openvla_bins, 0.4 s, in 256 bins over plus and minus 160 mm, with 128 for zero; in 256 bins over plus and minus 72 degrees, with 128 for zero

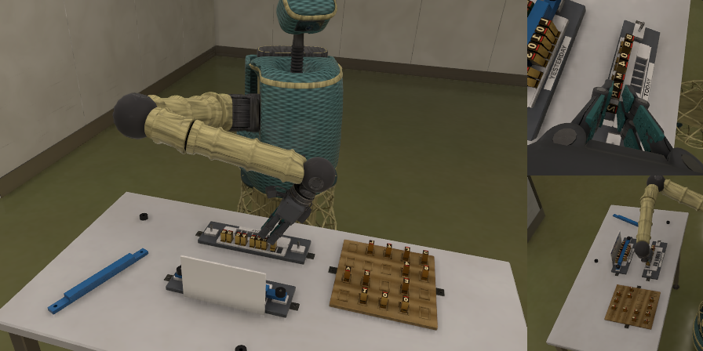R 18 155 1261, -50 68 54, 29 -46 84, 18. Base. Camera 1703, 2 -87 -49

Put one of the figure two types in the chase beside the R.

128 129 129 128 128 128 0 128 128 128
